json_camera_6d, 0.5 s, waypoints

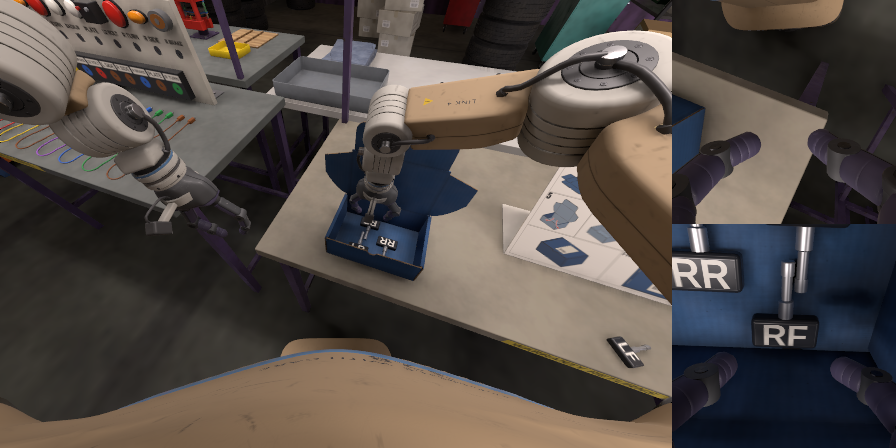R 100 -29 609, 7 39 92, -94 -28 19, 60, tips 0 -38 146, 0 38 147. L -208 13 446, 24 55 80, -97 13 20, 30, tips 0 23 146, 0 -23 147. Base. Head 0 55. Camera 550, 0 -57 -82
{"right": {"position": [0.100, -0.029, 0.609], "rotation": [-0.337, 0.873, -0.351, -0.939, -0.285, 0.192], "gripper": 0.060, "thumb": [0.000, -0.038, 0.146], "index": [0.000, 0.038, 0.147]}, "left": {"position": [-0.208, 0.013, 0.446], "rotation": [-0.006, 0.823, -0.568, -0.970, 0.133, 0.203], "gripper": 0.030, "thumb": [0.000, 0.023, 0.146], "index": [0.000, -0.023, 0.147]}, "base": [0.000, 0.000, 0.000], "head": [0.000, 0.959]}

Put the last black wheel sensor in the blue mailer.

{"right": {"position": [0.172, -0.018, 0.523], "rotation": [-0.671, 0.708, -0.219, -0.739, -0.616, 0.271], "gripper": 0.043, "thumb": [0.000, -0.032, 0.146], "index": [0.000, 0.029, 0.146]}, "left": {"position": [-0.208, 0.013, 0.446], "rotation": [-0.006, 0.823, -0.568, -0.970, 0.133, 0.203], "gripper": 0.030, "thumb": [0.000, 0.024, 0.146], "index": [0.000, -0.023, 0.147]}, "base": [0.000, 0.000, 0.000], "head": [0.000, 0.958]}
